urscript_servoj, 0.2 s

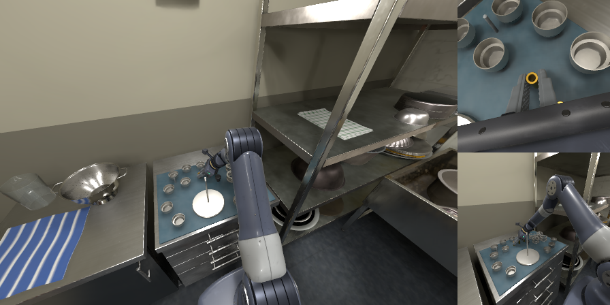R joints 10 54 74 58 52 72, 656 42 35, 35 61 -71, 87 -50 0, 14. Torso joints 502. Base. Camera 22 120 671, 73 -30 -61, -38 -93 0
servoj([0.1829, 0.9475, 1.2831, 1.0158, 0.9040, 1.2525])
rq_move(222)
set_torso([0.502])
set_base([0.000, 0.000, 0.0000])

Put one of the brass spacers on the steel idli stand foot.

servoj([0.1819, 0.8940, 1.2791, 0.9797, 0.9345, 1.3133])
rq_move(236)
set_base([0.000, 0.000, -0.0005])
